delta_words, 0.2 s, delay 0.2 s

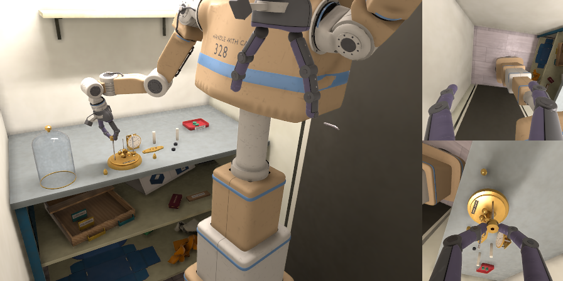R -399 569 1217, 16 96 25, -85 0 53, 17, tips 0 -17 146, 0 16 146. L 95 138 465, 0 100 0, -65 0 76, 126, tips 0 75 146, 0 -74 147. Base. Camera 1507, 2 43 90, 100 -4 0

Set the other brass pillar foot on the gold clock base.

R right 1 down 11 tipaway 0 close 15t500517493i500477490 L right 0 B500500500
